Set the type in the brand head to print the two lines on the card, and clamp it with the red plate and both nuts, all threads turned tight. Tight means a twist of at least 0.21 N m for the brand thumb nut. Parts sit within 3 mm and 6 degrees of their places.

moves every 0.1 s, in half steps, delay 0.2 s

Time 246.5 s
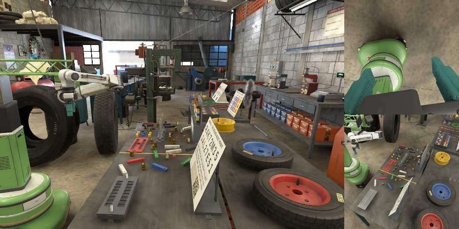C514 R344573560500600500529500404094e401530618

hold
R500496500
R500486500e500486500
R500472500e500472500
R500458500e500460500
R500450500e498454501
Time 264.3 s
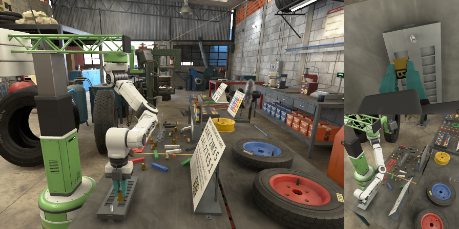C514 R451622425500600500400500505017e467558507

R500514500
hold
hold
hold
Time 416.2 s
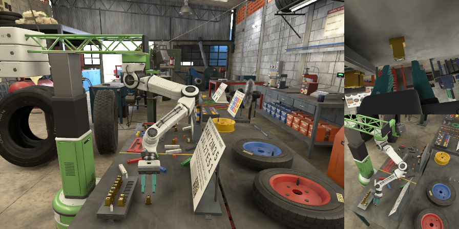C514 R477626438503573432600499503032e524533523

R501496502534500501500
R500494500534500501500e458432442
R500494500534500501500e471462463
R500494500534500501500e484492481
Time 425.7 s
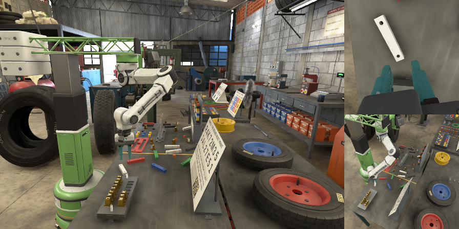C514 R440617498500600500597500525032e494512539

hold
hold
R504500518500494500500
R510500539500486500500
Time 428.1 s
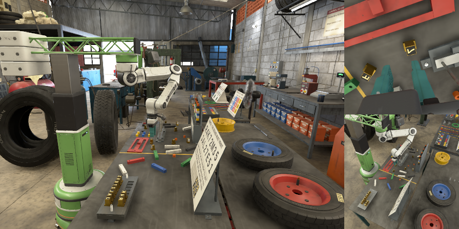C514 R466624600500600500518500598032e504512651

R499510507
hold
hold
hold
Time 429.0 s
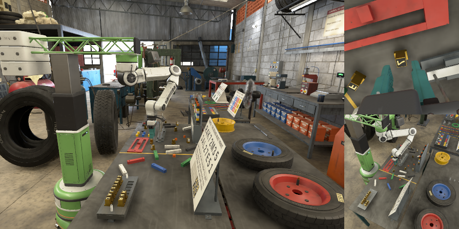C514 R465628603500600500515500599032e503514652

R500528500500500500468e488536517
R500522500e490528516
R500510500
R500504500
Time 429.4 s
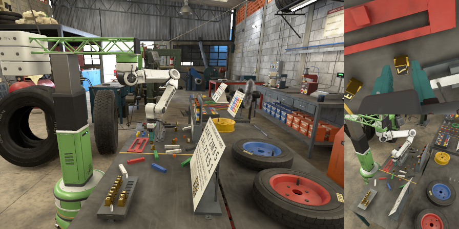C514 R465634603500600500514500599032e501523656

hold
hold
hold
hold
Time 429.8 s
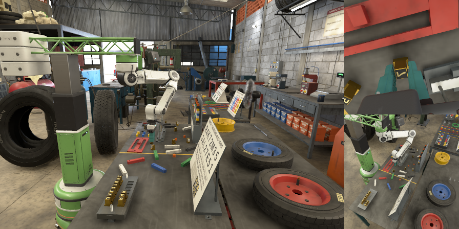C514 R465635603500600500514500599018e500524657

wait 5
R498488501e507484492
R500472500e512468488
R502454495e513450480
R504444485500496500500e514444475
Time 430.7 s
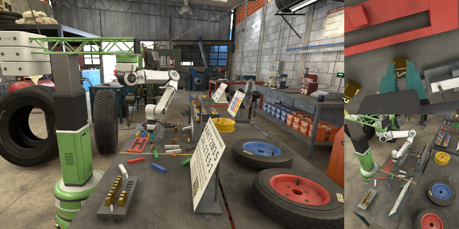C514 R465633603500600500514500599017e502520655

R506450468500490500500e504478489
R509466451500486500500e503514496
R507482432500482500500e519544475
R502492414500478500500e533560446
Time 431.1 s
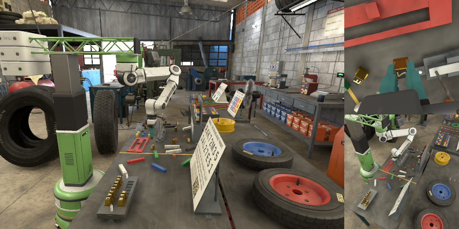C514 R466623598500600500509500600017e503515652

R497494403500474500500e537570426
R491494400499470498500e536572415
R486494395499470498500
R487494393498470501500
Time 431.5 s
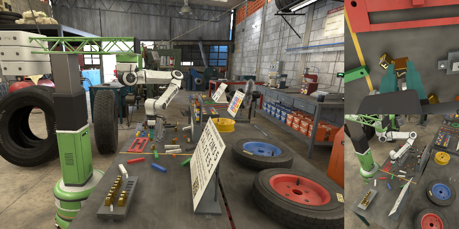C514 R466621580500600501492499600017e511529638

R486492385498466501500
R484492376499462498500
R484492372499462498500
R486492371500462500500
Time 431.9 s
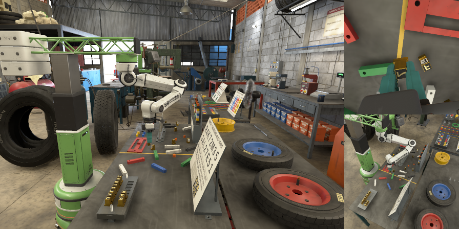C514 R463619555500600500468500595017e515544614

R487492373498462501500e487532382
R487492373497462499500e481522384
R488490372497462499500e474518388
R488490372500462500500e469512391
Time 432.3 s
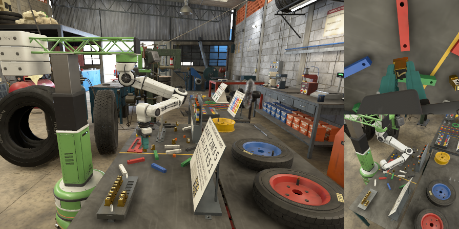C514 R460618528500600501442499582017e512552588

R488492376498462501500e465506397
R490492380497462499500e461502403
R491492377497462499500e455498404
R491490373497462499500e448494403
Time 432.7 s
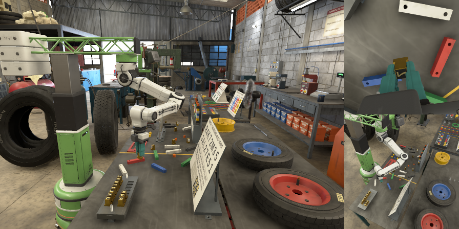C514 R457616501499600501422499562017e504554565

R490492371497462499500e443484401
R490492371497462499500
R492490375496464497500
R495492380498464496500
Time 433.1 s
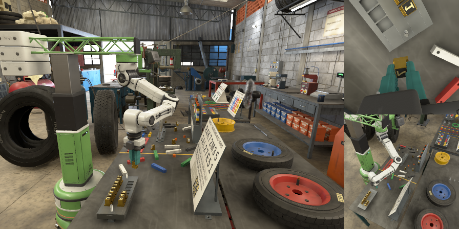C514 R455615474499600501407499537017e491551544

R495496389497466499500
R496500402497470499500
R500504431496480497500
R500506460496490497500
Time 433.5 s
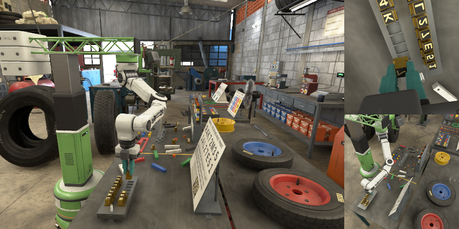C514 R453614450499600501401499512017e473547526

R505504482
hold
hold
hold
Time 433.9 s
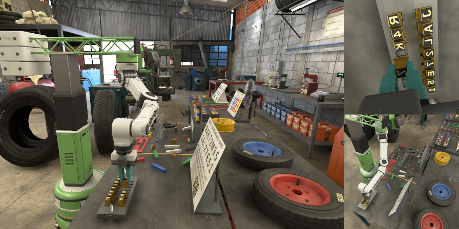C514 R452616442500600500400500504017e468546523

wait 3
R497502499
R496512500
R496522500
R498530501
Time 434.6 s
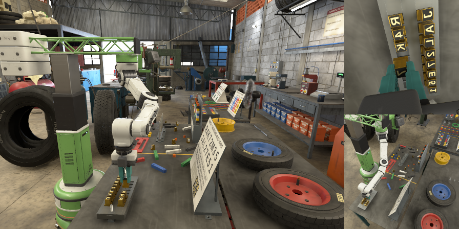C514 R452616442500600500400500505017e467546523

R498532501
R500526500
R500516500
hold
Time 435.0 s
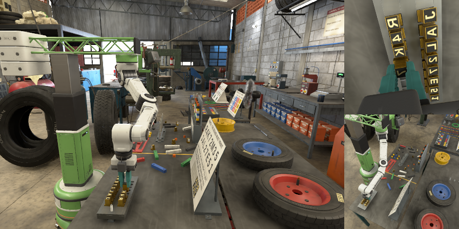C514 R452623442500600500400500505017e465549522

hold
hold
R499500498
hold
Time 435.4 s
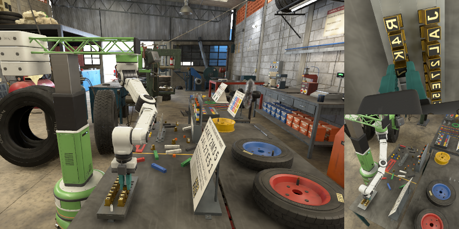C514 R452624442500600500400500505017e464550522

R497502499
R498502501
R500508500
R500512500
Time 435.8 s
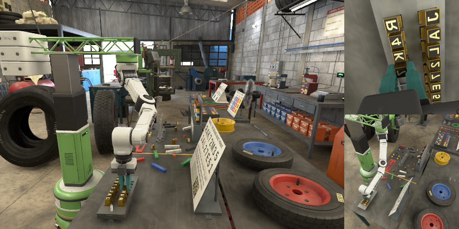C514 R452625442500600500400500505017e464550522

R500510500
hold
hold
R500500500500500500510
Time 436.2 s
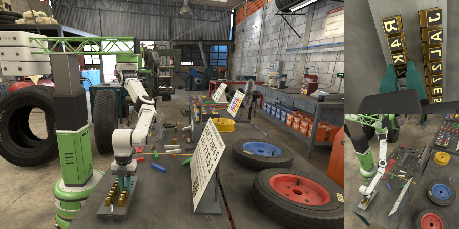C514 R452627442500600500400500505017e463550522

R500500500500500500509
hold
hold
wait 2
R500494500
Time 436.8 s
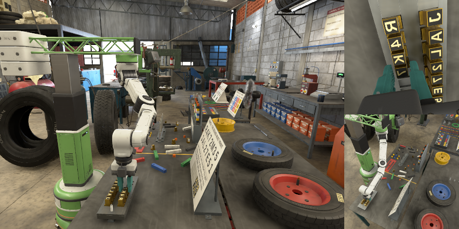C514 R452627442500600500400500505026e463550522

R500482500
R503464505500498500506e523484506
R507448514500496500500e542476513
R519448535500488500500
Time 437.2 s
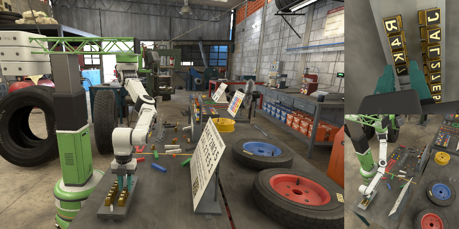C514 R452623442500600500400500504026e465549523

R537462562500478500500
R551482586500470500500
R557494599501466502500
R559500607501464502500e585522596
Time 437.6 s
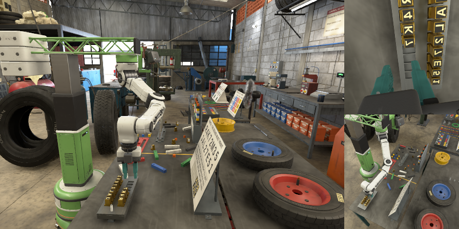C514 R459615454501600499401501490032e482549534

R560502613503460501500
R558502618503458501500
R557504621501458502500
R556504624500458500500e549524623
